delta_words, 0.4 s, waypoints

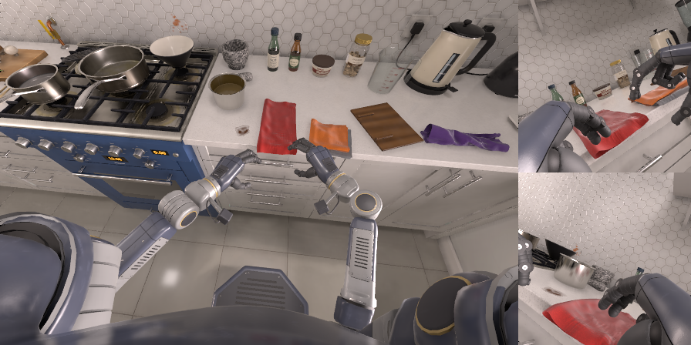R 115 498 367, -49 68 54, -21 -70 69, 64, tips 15 7 125, 24 86 125, 7 86 125, -10 40 66, -22 39 60. L -22 505 323, 53 76 38, -33 60 -73, 64, tips 15 -7 124, 24 -86 125, 7 -86 125, -10 -40 66, -21 -39 59. Base. Head 6 57. Camera 970, 0 84 54, 100 0 0

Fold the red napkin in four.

R left 21 down 28 near 3 tipaway 5 cw 12 tipleft 8 open 6t500497500i500503500m500503500r500500500l500500500 L right 19 down 20 away 47 tipaway 11 ccw 13 tipright 11 open 6t500504500i500497500m500498500r500499500l501500500 B500500500
